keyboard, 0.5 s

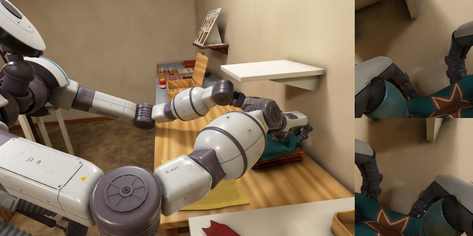R 393 409 678, 29 90 32, 91 -37 20, 29, tips 21 32 153, 30 81 154, 6 81 154. L 369 409 789, 41 89 -18, -90 38 -20, 24, tips 21 -36 153, 30 -80 154, 5 -80 154. Base. Camera 493, -3 40 92, 100 7 0

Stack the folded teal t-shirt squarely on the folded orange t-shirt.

R> d4 r1 z13 thumb 1 -5 0 index 0 9 0 middle 0 8 0 L> d4 r2 w1 z17 thumb 0 9 0 index 0 -9 0 middle 0 -10 0
